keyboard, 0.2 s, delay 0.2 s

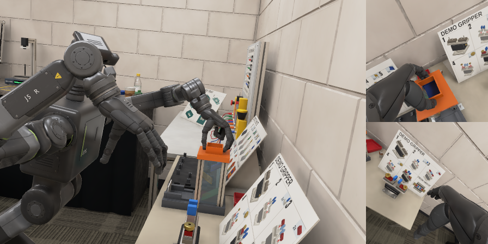R -83 228 652, 0 100 0, 99 0 -10, 96, tips 15 -12 123, 21 106 124, 4 106 125, -13 107 122, -28 104 102. L 145 307 1109, -2 97 -25, -99 1 13, 53, tips 14 -9 124, 23 -77 125, 7 -77 125, -10 -43 56, -22 -42 51. Base. Camera 524, 2 20 98, 100 -10 0

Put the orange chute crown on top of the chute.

L> f4 w1 x15
